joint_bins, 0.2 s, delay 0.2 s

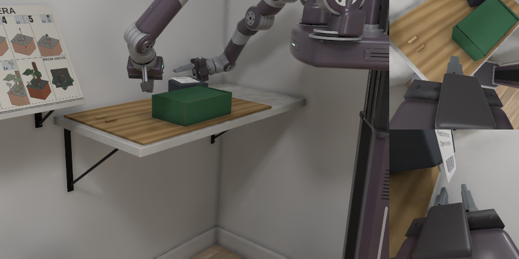R joints 50 88 30 24 -90 -75 -52, 554 -440 82, 84 50 -21, 18 12 98, 35. L joints 5 58 27 55 -124 -58 47, 563 76 143, 3 -70 -71, -100 -4 -1, 0. Torso joints 854. Base. Camera 278 1430 434, 10 -95 -29, -99 -12 3

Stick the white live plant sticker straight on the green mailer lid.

127 123 133 131 130 129 124 65 128 128 128 128 128 128 128 0 128 128 128 128
